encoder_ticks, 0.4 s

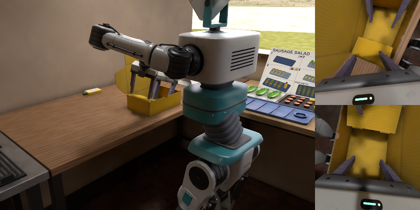R joints 85 41 -102 95 -76 56 -47, 474 -97 19, -2 43 -90, 100 6 0, 96. L joints 106 25 -108 112 -99 70 26, 463 58 105, 30 -6 -95, -85 -48 -24, 88. Torso joints 383. Base. Camera -565 927 550, 67 -65 -36, -69 -72 0
3017,2519,884,3124,1184,2684,1511,96,3249,2338,817,3318,924,2842,2347,88,383,0,0,2048

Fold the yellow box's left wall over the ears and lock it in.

3009,2515,880,3116,1182,2682,1507,96,3246,2344,813,3327,905,2834,2359,88,384,0,0,2048
